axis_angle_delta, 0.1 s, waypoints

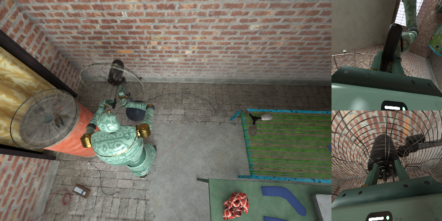R 668 -21 1004, 99 9 4, 4 -2 -100, 44. L 506 59 990, -22 -83 51, -12 -50 -86, 26. Base. Camera -298 -416 2359, 40 -3 -91, -17 -98 -4

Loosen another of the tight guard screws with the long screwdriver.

right position: 0.0 0.1 0.1
left position: 0.5 -0.2 -0.1; rotation: 0.05 -0.85 -0.52 0.6; gripper: 0.1
base: 0.0 0.0 0.0
